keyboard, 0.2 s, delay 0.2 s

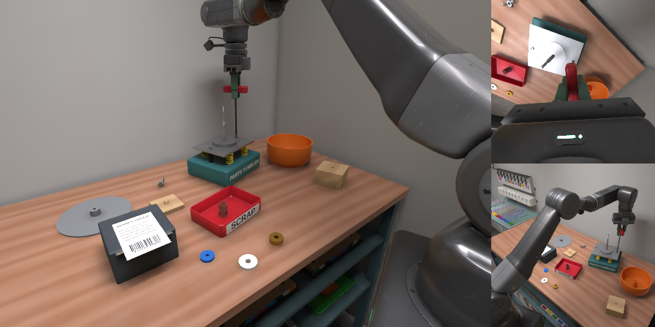R -32 152 867, -1 100 0, 20 0 98, 16. Base. Camera 402, 0 42 91, 100 0 0

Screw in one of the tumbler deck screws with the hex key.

> f3 s1 x16
